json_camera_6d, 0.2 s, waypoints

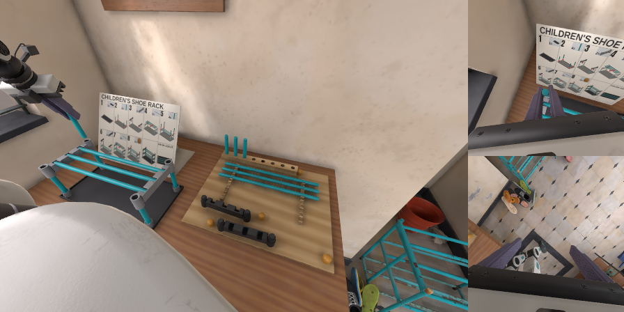R 470 351 60, 0 76 64, 26 62 -74, 128. L -583 -146 661, -3 38 92, 100 -6 6, 15. Base. Head 40 40. Camera 574, 0 -77 -64
{"right": {"position": [0.470, 0.351, 0.060], "rotation": [0.965, -0.168, 0.200, 0.262, 0.622, -0.738], "gripper": 0.128}, "left": {"position": [-0.583, -0.146, 0.661], "rotation": [-0.075, -0.924, 0.376, 0.997, -0.056, 0.060], "gripper": 0.015}, "base": [0.000, 0.000, 0.000], "head": [0.699, 0.696]}

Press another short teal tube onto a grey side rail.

{"right": {"position": [0.470, 0.351, 0.060], "rotation": [0.965, -0.168, 0.201, 0.262, 0.622, -0.738], "gripper": 0.128}, "left": {"position": [-0.586, -0.148, 0.663], "rotation": [-0.074, -0.926, 0.371, 0.996, -0.053, 0.067], "gripper": 0.000}, "base": [0.000, 0.000, 0.000], "head": [0.696, 0.696]}
